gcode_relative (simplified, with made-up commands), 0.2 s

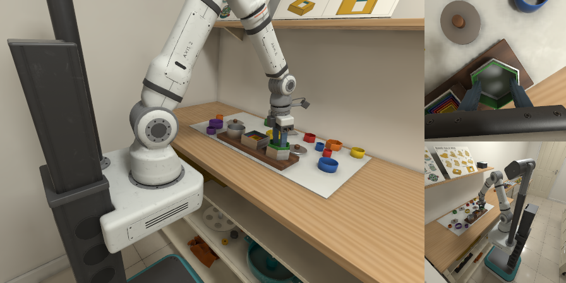R 504 -122 76, 12 -7 -99, -49 -87 0, 49. Base. Camera -187 -531 433, 59 68 -43, 77 -64 4

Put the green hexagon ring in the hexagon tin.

G91 G1 X0.0 Y-0.2 Z-12.7 A0.0 B0.0 C0.0 S53.0
